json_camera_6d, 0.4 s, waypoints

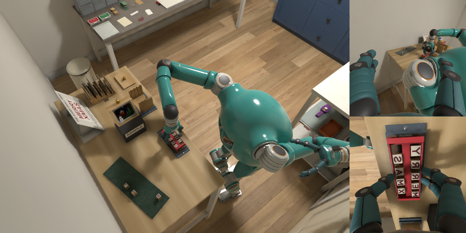R -9 114 1349, 4 57 82, -81 50 -31, 55, tips 0 -37 145, 12 35 146, -12 36 146. L 505 165 989, -99 8 10, -1 -83 56, 126, tips 0 75 145, 12 -74 147, -12 -74 147. Base. Camera 1245, -3 -55 -84
{"right": {"position": [-0.009, 0.114, 1.349], "rotation": [0.591, 0.650, -0.478, -0.806, 0.503, -0.311], "gripper": 0.055, "thumb": [0.000, -0.037, 0.145], "index": [0.012, 0.035, 0.146], "middle": [-0.012, 0.036, 0.146]}, "left": {"position": [0.505, 0.165, 0.989], "rotation": [-0.122, -0.558, -0.821, -0.008, -0.827, 0.563], "gripper": 0.126, "thumb": [0.000, 0.075, 0.145], "index": [0.012, -0.074, 0.147], "middle": [-0.012, -0.074, 0.147]}, "base": [0.000, 0.000, 0.000]}

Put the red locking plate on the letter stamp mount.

{"right": {"position": [-0.009, 0.120, 1.358], "rotation": [0.590, 0.650, -0.479, -0.806, 0.503, -0.311], "gripper": 0.040, "thumb": [0.000, -0.028, 0.144], "index": [0.012, 0.028, 0.145], "middle": [-0.012, 0.029, 0.145]}, "left": {"position": [0.505, 0.165, 0.989], "rotation": [-0.122, -0.558, -0.821, -0.008, -0.827, 0.563], "gripper": 0.126, "thumb": [0.000, 0.075, 0.145], "index": [0.012, -0.074, 0.147], "middle": [-0.012, -0.074, 0.147]}, "base": [0.000, 0.000, 0.000]}
